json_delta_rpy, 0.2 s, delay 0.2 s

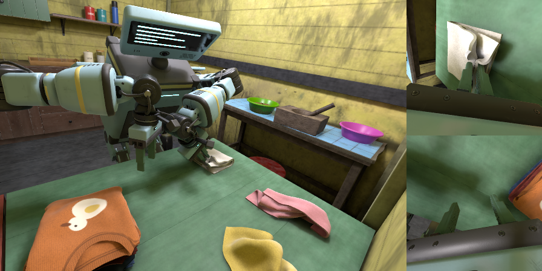R 470 -213 880, 1 0 -100, 64 -77 0, 61. L 467 29 819, -3 66 -75, 2 -75 -67, 10. Base. Camera 934 -439 1203, -66 63 -41, 65 75 12

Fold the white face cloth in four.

{"left": {"position": {"x": -0.1, "y": -4.0, "z": 7.9}, "grip": 0.20}}
